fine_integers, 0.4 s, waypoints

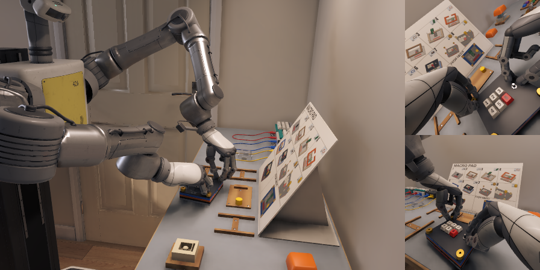R 552 -65 45, 15 58 -80, 97 8 24, 6, tips 17 40 134, 26 61 135, 7 62 135, -11 44 71. L 604 36 44, 0 0 -100, -93 36 0, 5, tips 17 -40 133, 26 -60 135, 6 -63 135, -11 -47 60. Base. Camera 708 -917 481, -16 94 -30, 98 18 2
55232,-6472,4481,-17872,-20867,-8178,571,1682,3993,13389,2603,6148,13543,678,6219,13527,-1067,4363,7102,60383,3606,4363,-17793,25853,22,509,1690,-4011,13331,2585,-6000,13469,559,-6279,13511,-1073,-4684,6023,0,0,0

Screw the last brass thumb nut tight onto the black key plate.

55231,-6496,2899,-18140,-20693,-7937,2485,1377,2094,13702,2609,6167,13549,578,6033,13519,-1065,4363,7112,60746,3622,4302,-25085,19025,-21,741,1694,-3931,13330,2583,-6092,13465,558,-6396,13525,-1072,-4621,6034,29,-9,-4
